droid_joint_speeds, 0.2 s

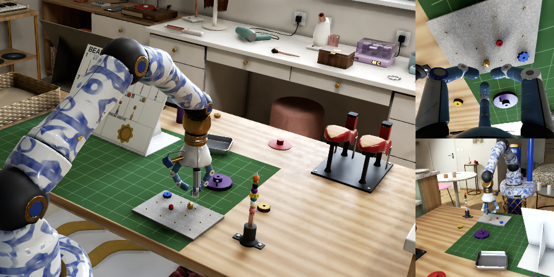R joints 15 50 -1 78 0 51 -44, 600 -146 65, 0 0 -100, 88 48 0, 23, tips 0 -20 132, 17 10 133, -17 10 133. Torso joints 542. Camera -620 -546 815, 87 26 -42, 32 -95 7

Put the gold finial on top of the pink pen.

[-0.01, 0.18, 0.02, -0.03, -0.02, -0.14, -0.02, 0.84, 0.000, 0.000, 0.000, 0.000, 0.000, 0.000, 0.000, 0.000, 0.000, 0.000]
